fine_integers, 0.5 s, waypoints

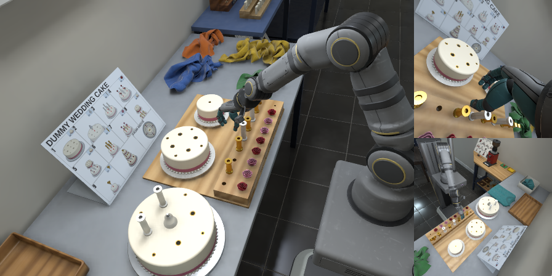R 520 -146 173, 1 1 -100, 96 -29 1, 36, tips 13 15 104, 20 64 105, 5 63 105. Base. Camera 183 552 902, 37 -60 -71, -90 -42 -11
51981,-14583,17345,25235,18670,212,3571,1258,1528,10450,1967,6378,10534,506,6339,10496,0,0,0

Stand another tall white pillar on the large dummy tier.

50024,-21440,11022,26403,16852,116,3573,1270,1507,10451,1965,6399,10536,502,6424,10513,-9,-12,-1
